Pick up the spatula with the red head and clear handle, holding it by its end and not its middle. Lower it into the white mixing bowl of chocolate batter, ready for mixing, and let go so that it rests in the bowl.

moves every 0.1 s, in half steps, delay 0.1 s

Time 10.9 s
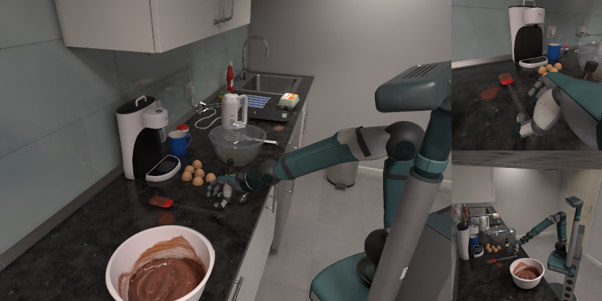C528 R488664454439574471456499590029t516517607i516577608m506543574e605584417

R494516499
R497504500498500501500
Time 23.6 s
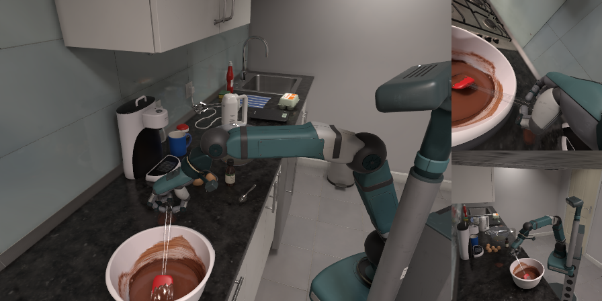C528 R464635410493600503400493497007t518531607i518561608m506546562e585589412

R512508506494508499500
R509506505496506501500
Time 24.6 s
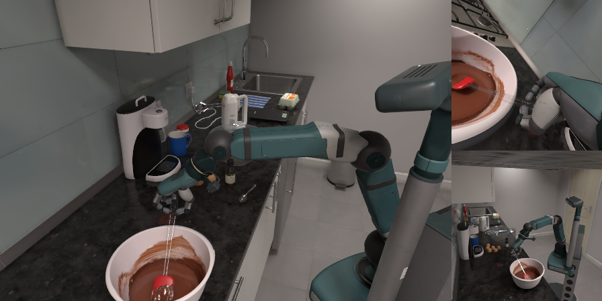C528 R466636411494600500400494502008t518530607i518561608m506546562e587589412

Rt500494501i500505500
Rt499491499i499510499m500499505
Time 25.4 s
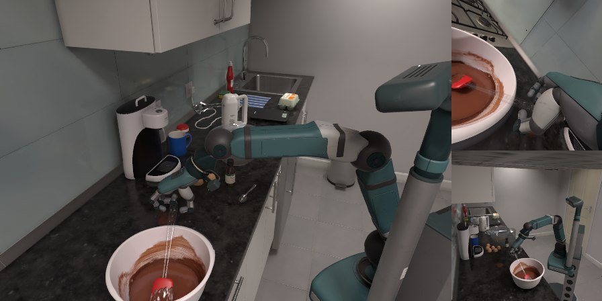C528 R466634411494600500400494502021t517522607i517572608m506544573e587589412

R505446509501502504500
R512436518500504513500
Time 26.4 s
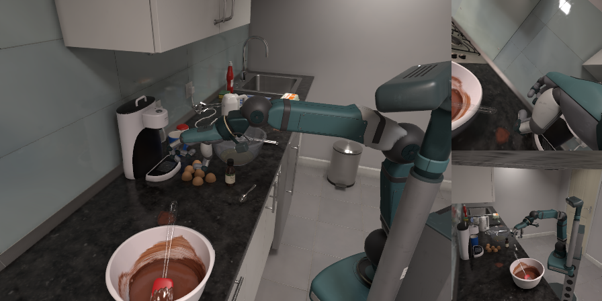C528 R475605423464593504407464510021t517522607i517572608m506544574e608584412

hold
hold
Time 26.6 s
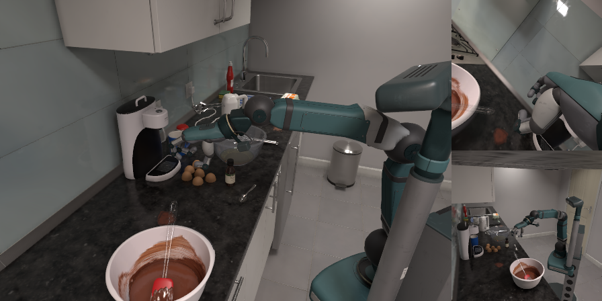C528 R476605424463593504408463510021t517522607i517572608m506544574e609583412

hold
hold
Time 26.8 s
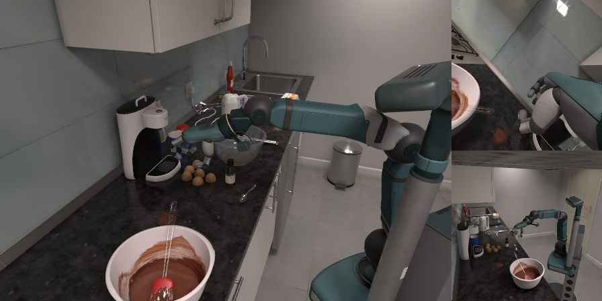C528 R476605424463593504408463510021t517522607i517572608m506544574e608583412

hold
hold
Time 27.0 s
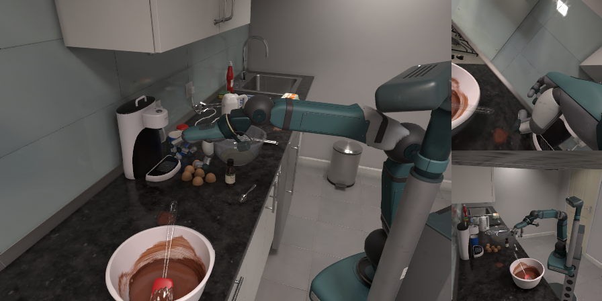C528 R476605424463593504408463510021t517522607i517572608m506544574e608583412

hold
hold
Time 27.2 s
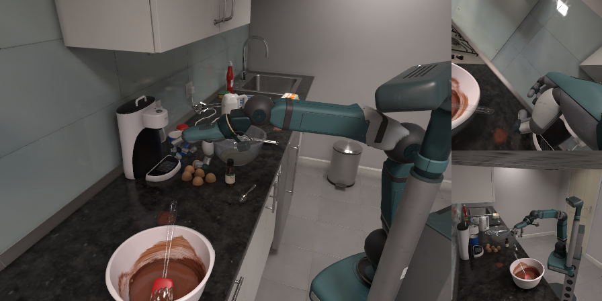C528 R476605424463593504408463510021t517522607i517572608m506544574e608583412

hold
hold
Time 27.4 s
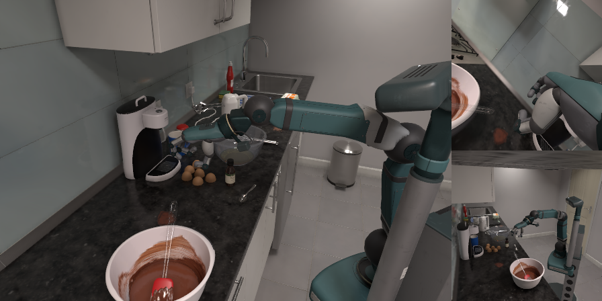C528 R476605424463593504408463510021t517522607i517572608m506544574e608583412

hold
hold
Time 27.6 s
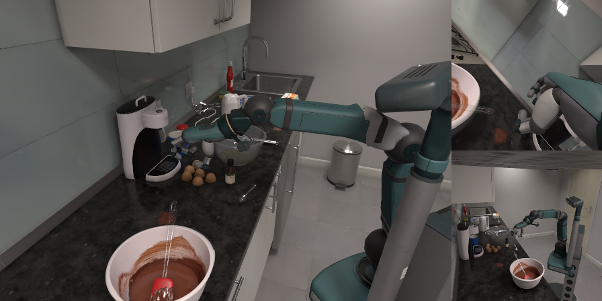C528 R476605424463593504408463510021t517522607i517572608m506544574e608583412

hold
hold
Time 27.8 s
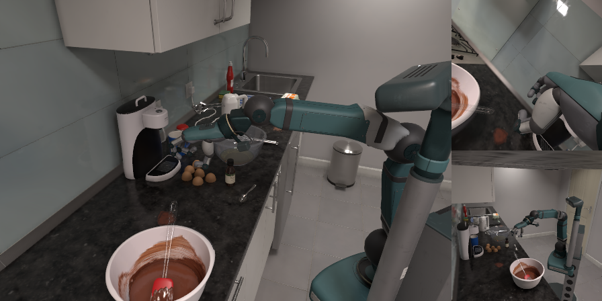C528 R476605424463593504408463510021t517522607i517572608m506544574e608583412

hold
hold
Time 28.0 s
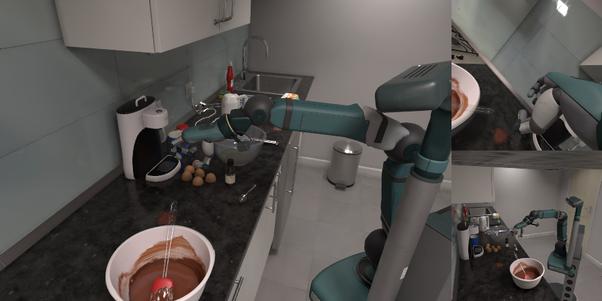C528 R476605424463593504408463510021t517522607i517572608m506544574e608583412

done
